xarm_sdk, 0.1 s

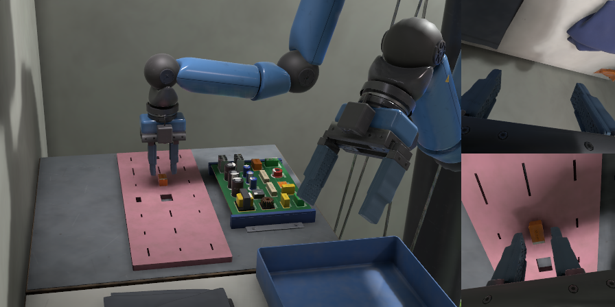R 484 -300 51, 0 0 -100, -93 37 0, 35. L 607 379 315, 65 20 -73, -7 98 20, 94. Base. Camera 1129 908 700, -52 -75 -41, -83 55 3
right.set_servo_cartesian([483.6, -299.9, 51.2, 179.9, -0.1, -111.5])
right.set_gripper_position(317)
left.set_servo_cartesian([606.5, 379.3, 314.9, 164.6, 40.6, 174.1])
left.set_gripper_position(850)
base.move(0.0, 0.0, 0.0)

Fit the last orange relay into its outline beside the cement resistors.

right.set_servo_cartesian([484.6, -300.4, 46.9, 179.9, -0.1, -111.5])
left.set_servo_cartesian([606.6, 379.3, 314.9, 164.7, 40.6, 174.2])
base.move(0.1, 0.0, 0.0)
